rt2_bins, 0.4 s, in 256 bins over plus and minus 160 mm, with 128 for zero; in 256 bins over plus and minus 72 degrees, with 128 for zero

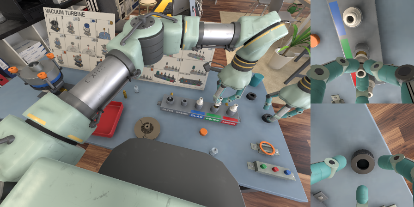R 497 -384 44, -1 0 -100, -87 -49 0, 49, tips 0 -33 146, 28 16 146, -28 16 146. L 468 -149 106, 0 1 -100, 95 31 0, 8, tips 0 10 145, 11 -7 145, -11 -6 145. Base. Head 14 52. Camera 99 16 484, 59 15 -79, 25 -97 0

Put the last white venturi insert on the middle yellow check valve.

0 128 128 116 128 128 128 166 128 128 128 128 128 128 128 128 128 128 128 118 128 128 128 255 128 128 128 128 128 128 129 127 129 128 128 128 128 128
